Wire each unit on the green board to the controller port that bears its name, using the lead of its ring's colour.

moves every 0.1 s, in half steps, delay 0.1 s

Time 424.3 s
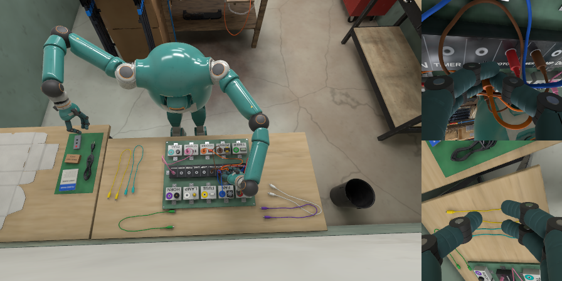C568 R333726358501594467528531591019t500481646i512518647m488518647e321672450 L517765313469582549406479475000t500507643i512500644m488485647e550709357

L502516499499500498500
L500514500
L500510500
Lt500493497
Lt500491496i500505497m500513495
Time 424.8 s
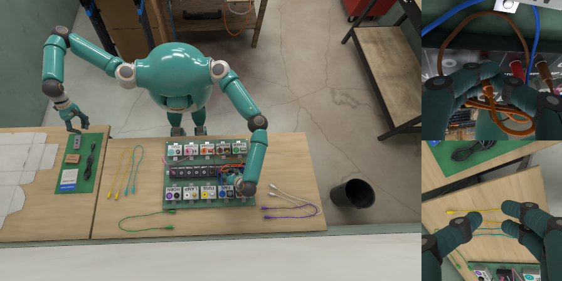C568 R333726358501594467528531591019t500481646i512518647m488518647e321672450 L518769313471582549405481475000t500507643i512500644m488485647e549711357

Lt500489495i500506497m500515495
Lt500486493i500508495m500517493
L500508500t500481489i500512493m500521491
L500514500497500499500t500474483i500518489m500527487
L500522500
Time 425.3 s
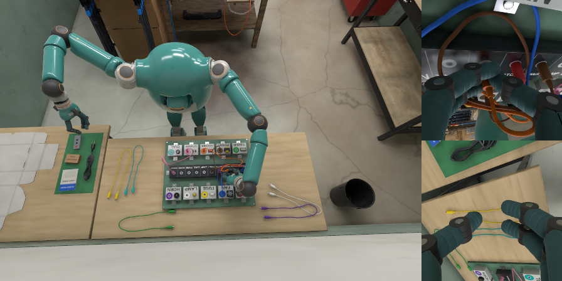C568 R333726358501594467529531591019t500481646i512518647m488518647e321672450 L518769313471582549405481475000t500506643i512501643m488485647e549711357

L500526500497500499500
L499528503497500499500
L499526503
L499522503
L499512503
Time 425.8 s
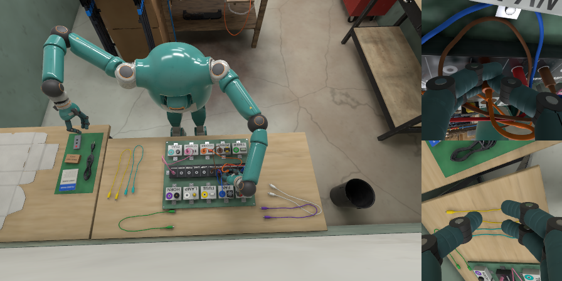C568 R333726358501594467529531591019t500481646i512518647m488518647e320672450 L518771313471583547405481476000t500504642i512502643m488485646e549712357

L499504503
L499504503
L498504501
hold
hold
